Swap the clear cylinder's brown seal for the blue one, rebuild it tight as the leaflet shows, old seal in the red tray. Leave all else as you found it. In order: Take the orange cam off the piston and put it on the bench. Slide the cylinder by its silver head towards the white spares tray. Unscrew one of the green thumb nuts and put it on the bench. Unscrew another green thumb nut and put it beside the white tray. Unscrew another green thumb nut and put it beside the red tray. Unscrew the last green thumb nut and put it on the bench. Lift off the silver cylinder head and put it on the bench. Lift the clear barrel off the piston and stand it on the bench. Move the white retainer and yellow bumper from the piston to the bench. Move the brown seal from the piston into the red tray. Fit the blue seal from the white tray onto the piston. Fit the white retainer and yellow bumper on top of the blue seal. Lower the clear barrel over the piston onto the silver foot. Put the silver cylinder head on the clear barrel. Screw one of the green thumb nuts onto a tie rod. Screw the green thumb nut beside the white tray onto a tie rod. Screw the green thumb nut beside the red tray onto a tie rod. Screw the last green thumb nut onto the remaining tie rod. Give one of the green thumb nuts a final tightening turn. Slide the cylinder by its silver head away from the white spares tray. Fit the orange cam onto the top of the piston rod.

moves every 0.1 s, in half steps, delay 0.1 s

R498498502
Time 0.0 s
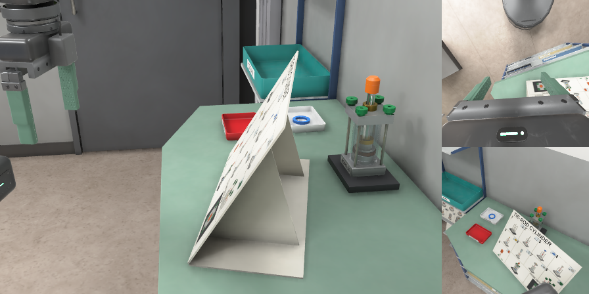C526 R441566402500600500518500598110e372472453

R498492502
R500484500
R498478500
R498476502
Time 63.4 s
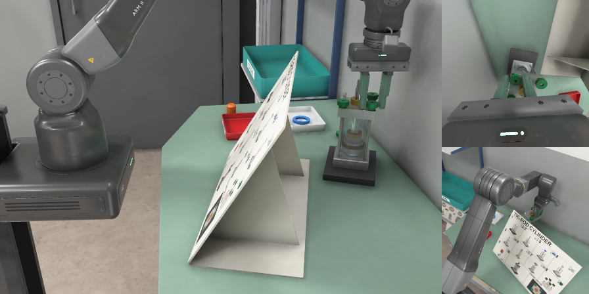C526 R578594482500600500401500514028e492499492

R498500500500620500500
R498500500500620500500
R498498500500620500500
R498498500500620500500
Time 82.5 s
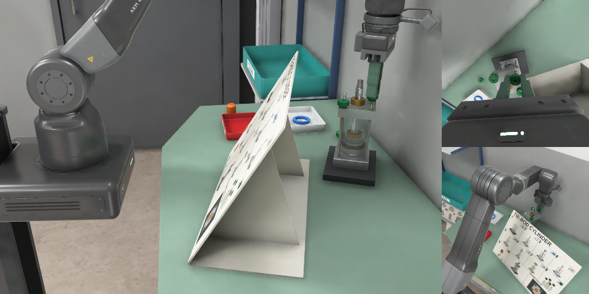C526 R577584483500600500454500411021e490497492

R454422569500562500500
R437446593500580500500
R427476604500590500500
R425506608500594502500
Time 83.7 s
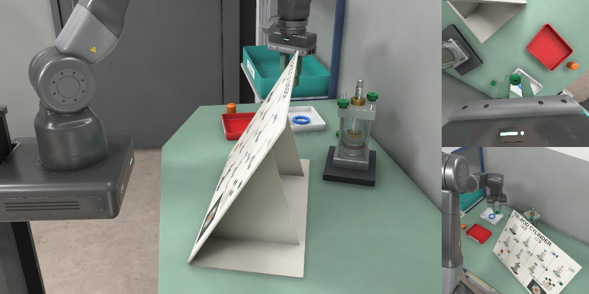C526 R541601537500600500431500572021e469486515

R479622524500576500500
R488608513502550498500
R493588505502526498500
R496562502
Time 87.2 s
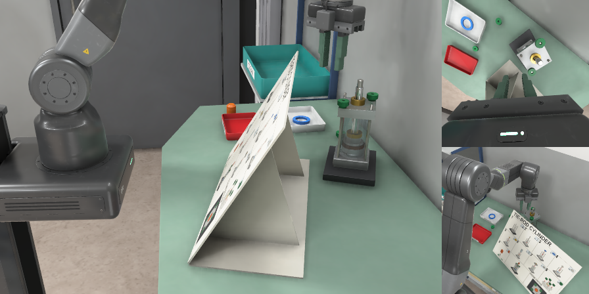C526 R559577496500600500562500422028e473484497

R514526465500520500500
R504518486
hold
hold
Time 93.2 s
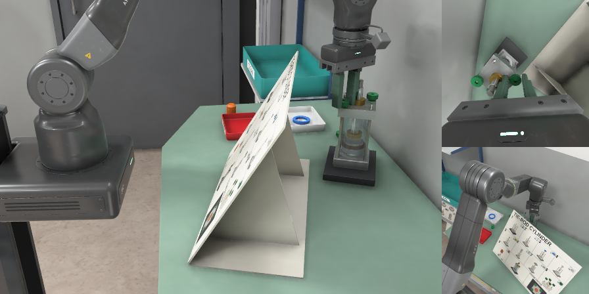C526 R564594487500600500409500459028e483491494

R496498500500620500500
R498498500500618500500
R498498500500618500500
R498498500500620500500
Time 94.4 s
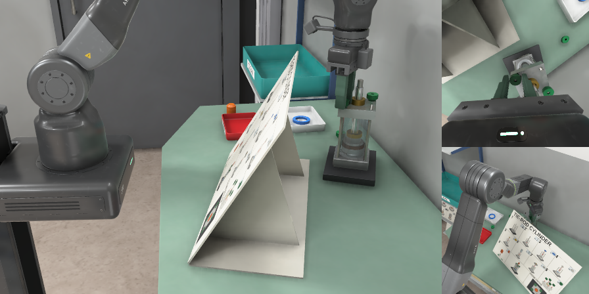C526 R564594486500600500565500576028e483491494

R498498500500620500500
R498500500500618500500
R498500500500618500500
R498498500500620500500
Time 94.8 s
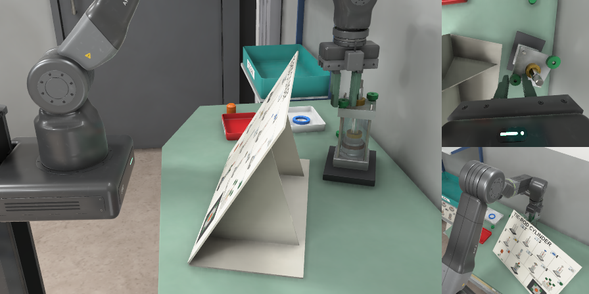C526 R564594487500600500600500498028e483491494

R498498500500620498500
R498498500500616498472
R498498500500594500500
R498498500500558500500
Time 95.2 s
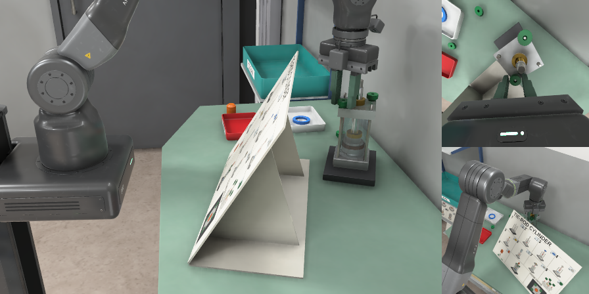C526 R564594487500600500563500422027e482491494

R498500500500486500500
R498500500500418500500
R498500500500386500500
R498500500500380500500
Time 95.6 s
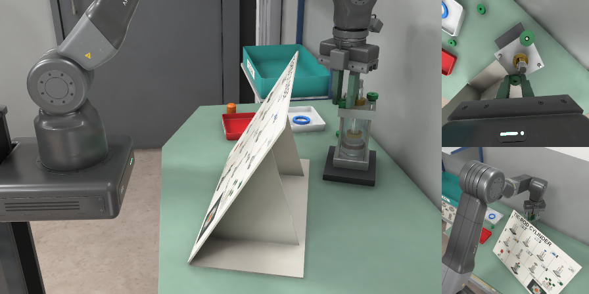C526 R564594487500600500580500440021e482491494

R498500500500380500500
R498500500500380500500
R498500500500380500500
R498500500500382500500
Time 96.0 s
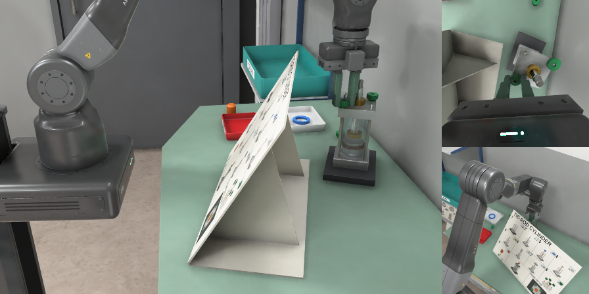C526 R564594487500600500597500525021e482491494

R498500500500382500500
R498500500500380500500
R498500500500380500500
R498500500500380500500
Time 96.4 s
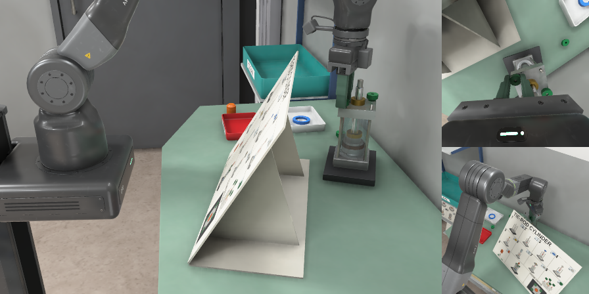C526 R564594487500600500541500591021e482491494

R498500500500380500500
R498500500500380500500
R498500500500380500500
R498500500500380500500
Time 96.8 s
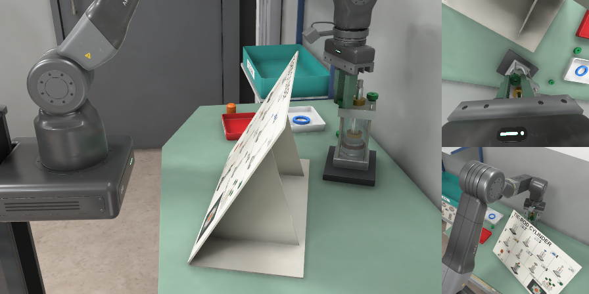C526 R564594487500600500454500589021e482491494

R498500500500382500500
R498500500500382500500
R498500500500380500500
R498500500500380500500
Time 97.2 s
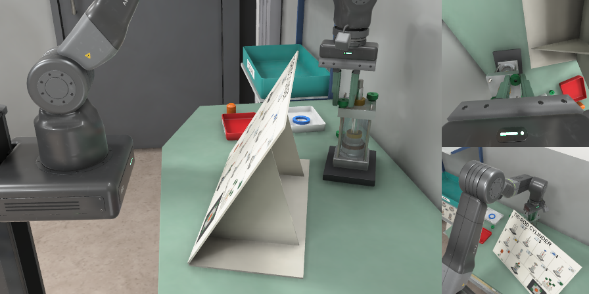C526 R564593486500600500402500520021e483491494

R498500500500380500500
R498500500500380500500
R498500500500380500500
R498500500500384500510
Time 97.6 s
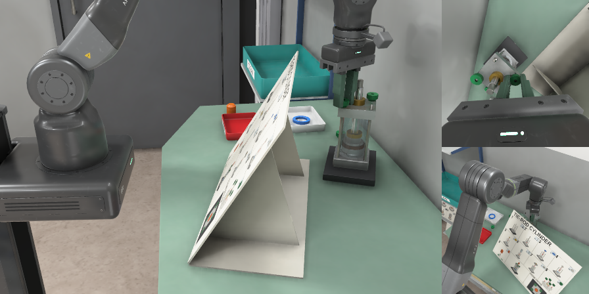C526 R564593486500600500424500436021e482491494

R498500500500406500507
R498500500500434500500
R498500500500464500500
hold
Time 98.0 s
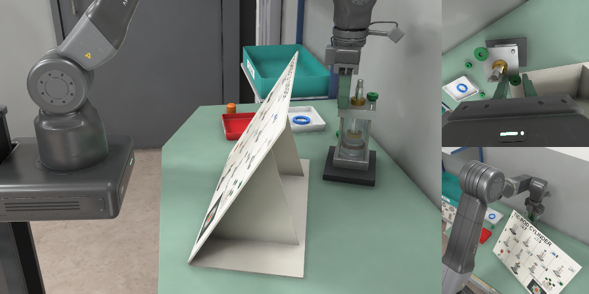C526 R564594487500600500475500403028e482491494

hold
hold
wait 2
R498498500500550500500
R498498500500600500500
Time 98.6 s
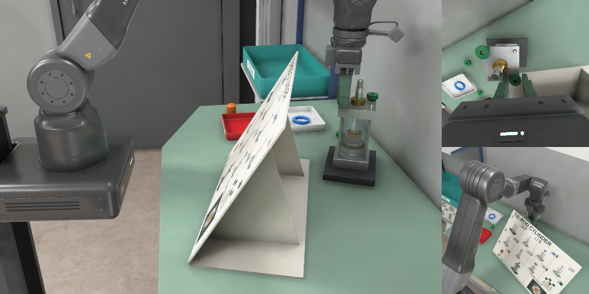C526 R564594487500600500477500403028e482491494

R498498500500618500500
R498498500500618500500
R498498500500618500500
R498498500500620500500
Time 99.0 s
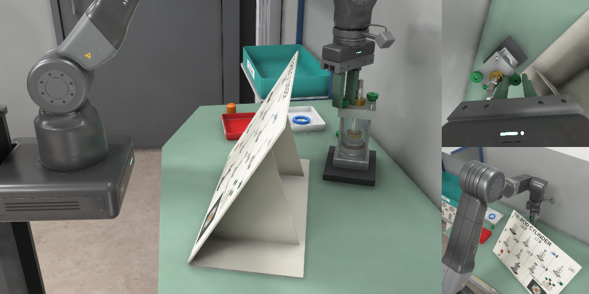C526 R564593487500600500414500449028e482491494

R498498500500620500500
R498498500500620500500
R496500500500620500500
R498500500500620500500
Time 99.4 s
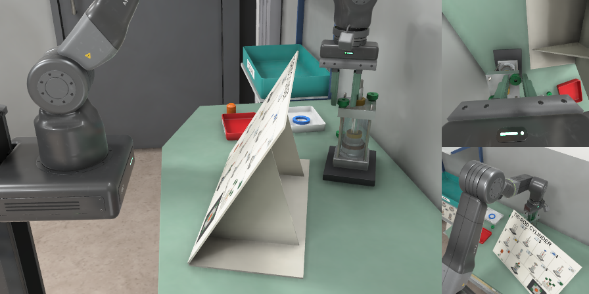C526 R564593487500600500407500536028e482491494

R498498500500618500500
R498498500500618500500
R498498500500620500500
R498498500500620500500
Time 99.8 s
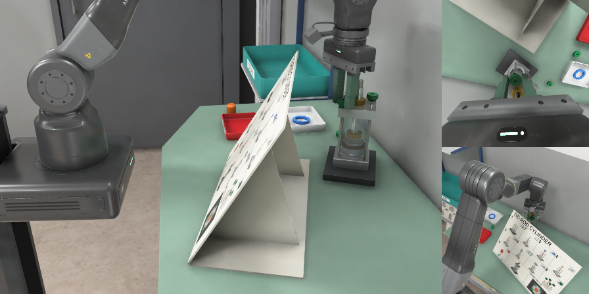C526 R564593486500600500469500595028e482491494

R498500500500620500500
R498500500500620500500
R498498500500618500500
R498498500500618500500
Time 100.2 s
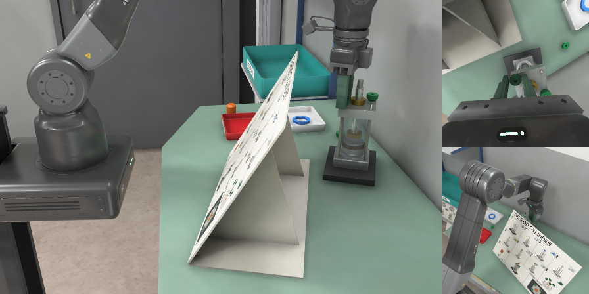C526 R564594486500600500556500583028e483491494

R498498500500620498500
R498498500500620498500
R498498502500620500500
R498500500500620500500
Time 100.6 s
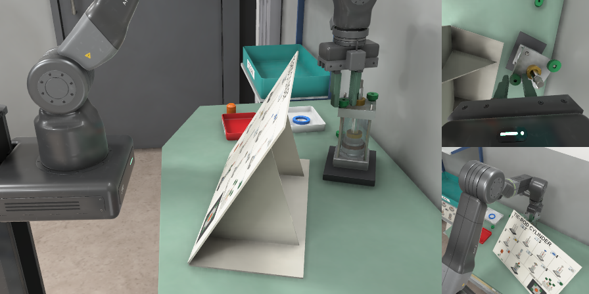C526 R564593486500600500600500508028e482491494

R498500500500618500500
R498498500500614500472
R498498500500594498500
R498498500500560498500
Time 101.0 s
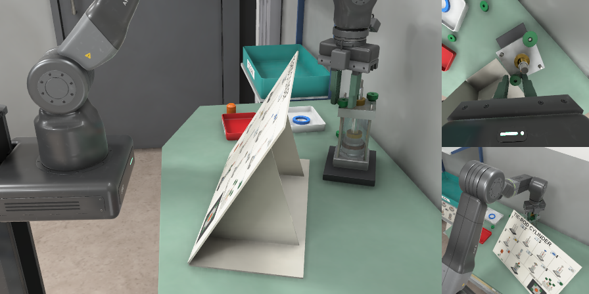C526 R564593487500600500570500428028e482491494

R496498500500486500500
R498498500500418500500
R498498500500386500500
R498498500500380500500
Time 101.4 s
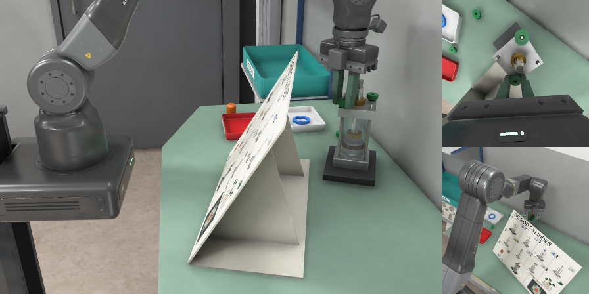C526 R564594487500600500573500431021e482490494

R498498500500380500500
R498498500500380500500
R498498500500380500500
R498498500500382500500
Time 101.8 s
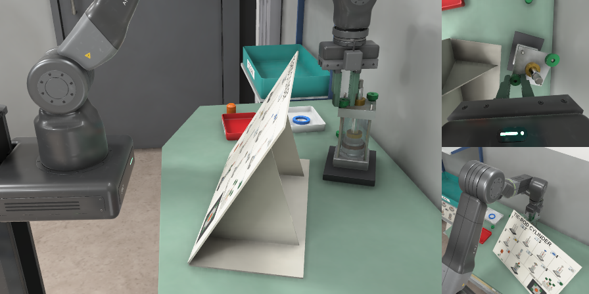C526 R564593487500600500599500514021e482491494

R498498500500382500500
R498498500500380500500
R498498500500380500500
R498498500500380500500
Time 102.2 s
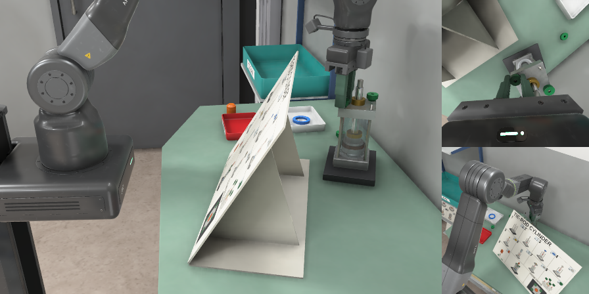C526 R564593487500600500551500586021e482491494

R498498500500380500500
R498498500500380500500
R498498500500380500500
R498498500500380500500
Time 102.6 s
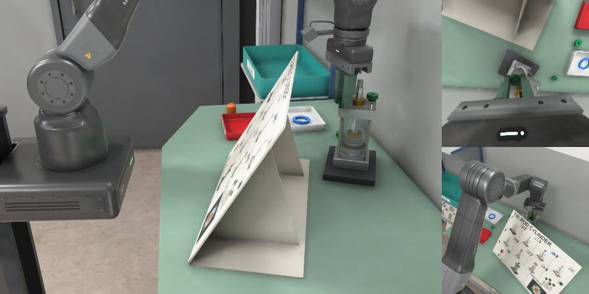C526 R564593487500600500464500593021e483491494

R498498500500382500500
R498498500500382500500
R498498500500380500500
R498498500500380500500
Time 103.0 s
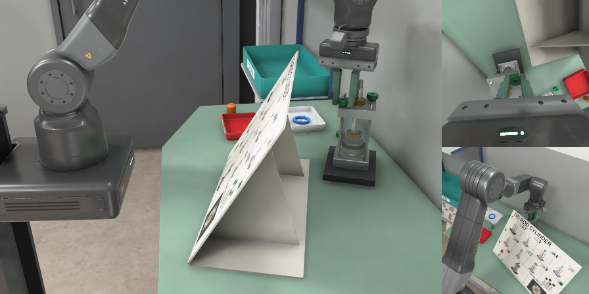C526 R564593486500600500405500531021e482491494

R498498500500380500500
R498498500500380500500
R498498500500380500500
R498498500500386500510
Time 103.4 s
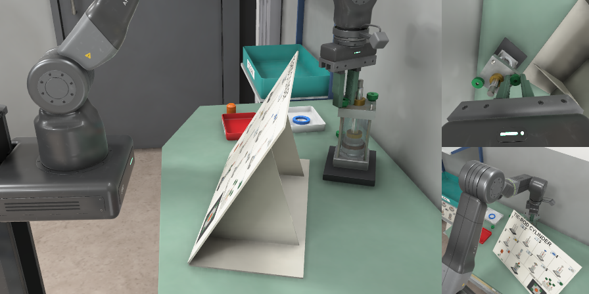C526 R564593486500600499417500445021e482491494

R498498500500406500507
R498498500500440500500
R498498500500514500500
R498498500500582500500
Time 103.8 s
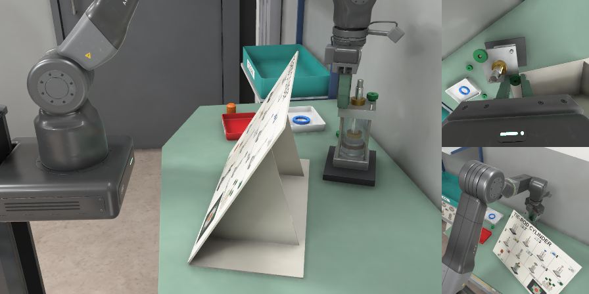C526 R564593487500600499470500405029e482491494

R498498500500614500500
R498498500500620500500
R498500500500620500500
R496500500500620500500
